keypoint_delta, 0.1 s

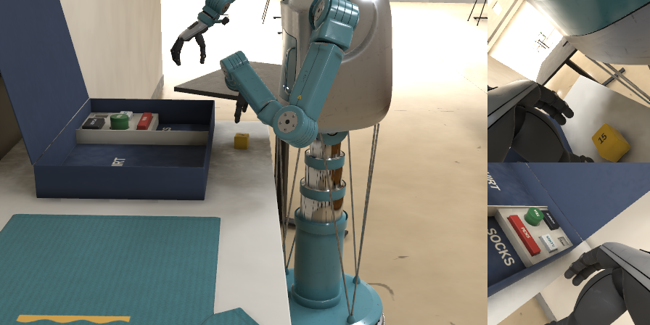R -178 482 2331, 0 100 0, -95 0 -32, 68, tips 15 5 124, 21 88 126, 4 88 126. L -2 571 1997, -10 98 19, -20 17 -97, 60, tips 15 -9 125, 21 -84 125, 4 -84 125. Base. Camera 690, 1 34 94, 100 -2 0

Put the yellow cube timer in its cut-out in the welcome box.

R500500500504500501496500498t500500500i500500500m500500500 L506523519498501496500499504t500500500i500501500m500500500 B500500500
